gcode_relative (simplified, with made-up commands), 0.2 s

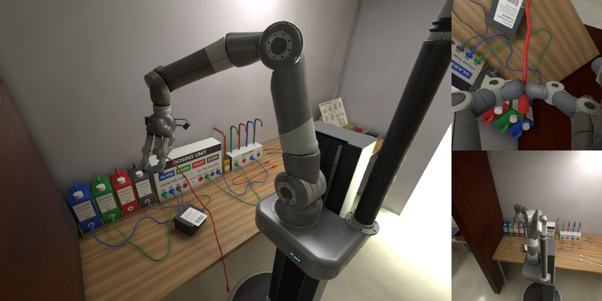R 322 -430 442, 11 -1 -99, 71 70 7, 0, tips 0 -16 158, 30 94 176, 0 8 161, -30 94 176. Base. Camera 529 266 841, -51 -71 -48, -81 59 -1

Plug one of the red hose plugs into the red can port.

G91 G1 X-15.3 Y-4.8 Z8.2 A0.0 B0.0 C-0.8 S0.0
